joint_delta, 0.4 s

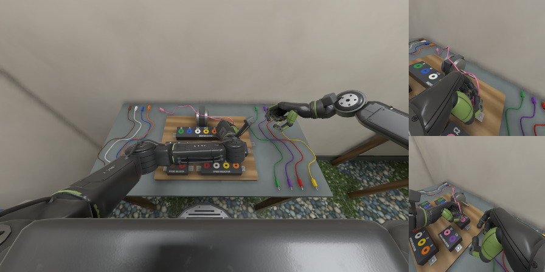R joints 65 77 -76 103 123 -45 -6, 433 -261 151, -25 54 -80, 91 41 -1, 11, tips 17 28 106, 18 65 107, 6 43 74, -10 40 66, -21 39 59. L joints 49 0 -86 92 -10 -92 149, 484 -134 75, 55 -54 -64, -70 -72 0, 0, tips 20 -40 104, 20 -49 106, 7 -44 64, -10 -41 57, -21 -41 52. Torso joints 425. Base. Head 0 56. Camera 89 -2 582, 56 0 -83, 0 -100 0

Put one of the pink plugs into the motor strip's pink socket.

R499501500501500501499501t500500500i500500500m500500500r500500500l501500500 L500501500502499499500500t502476484i505522483m500500499r499497499l500499499 B500500500 E500499
